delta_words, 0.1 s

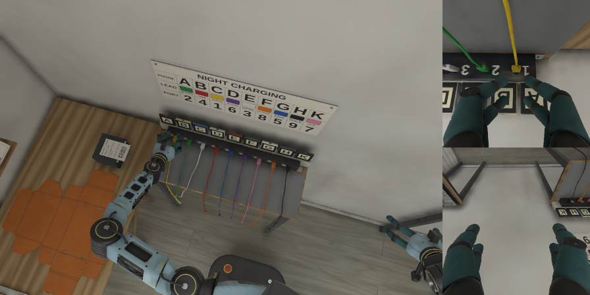R 552 997 93, 16 82 55, -96 0 28, 112, tips 19 -66 131, 19 66 131, -19 66 131, -19 -66 131. L -207 1293 499, 23 52 82, -96 0 27, 25, tips 19 21 131, 19 -21 131, -19 -21 131, -19 20 131. Base. Camera 2227, 0 94 33, 100 0 0

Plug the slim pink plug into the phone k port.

R right 0t500500500i500500500m500500500r500500500 L right 2 up 39 near 24 tipnear 2t500500500i500500500m500500500r500500500 B500500500
